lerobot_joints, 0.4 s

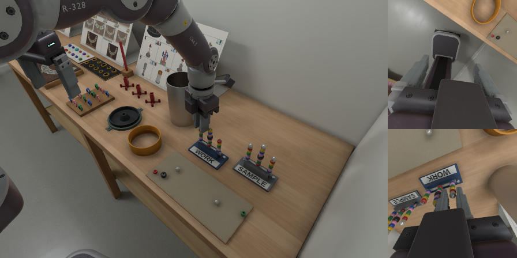R joints 18 58 23 60 -1 39 -168, 531 -345 105, 0 -1 -100, 50 87 -1, 19. L joints -40 23 8 109 0 39 40, 347 -53 293, 0 0 -100, 0 -100 0, 94. Torso joints 870. Base. Camera 50 -518 592, 66 27 -70, 37 -93 -1
{"right_j1.pos": 18.1, "right_j2.pos": 57.6, "right_j3.pos": 23.5, "right_j4.pos": 60.0, "right_j5.pos": -0.6, "right_j6.pos": 38.7, "right_j7.pos": -167.7, "right_grip.pos": 20, "left_j1.pos": -40.3, "left_j2.pos": 23.4, "left_j3.pos": 8.2, "left_j4.pos": 109.4, "left_j5.pos": -0.1, "left_j6.pos": 39.0, "left_j7.pos": 40.3, "left_grip.pos": 100, "t1.pos": 869.9, "forward.pos": 0.0, "left.pos": 0.0, "turn_left.pos": 0.0}

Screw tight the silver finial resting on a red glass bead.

{"right_j1.pos": 18.0, "right_j2.pos": 58.0, "right_j3.pos": 23.3, "right_j4.pos": 59.6, "right_j5.pos": -0.5, "right_j6.pos": 39.0, "right_j7.pos": -167.5, "right_grip.pos": 0, "left_j1.pos": -40.3, "left_j2.pos": 23.4, "left_j3.pos": 8.2, "left_j4.pos": 109.3, "left_j5.pos": 0.0, "left_j6.pos": 39.1, "left_j7.pos": 40.3, "left_grip.pos": 100, "t1.pos": 869.9, "forward.pos": -0.1, "left.pos": 0.0, "turn_left.pos": 0.0}
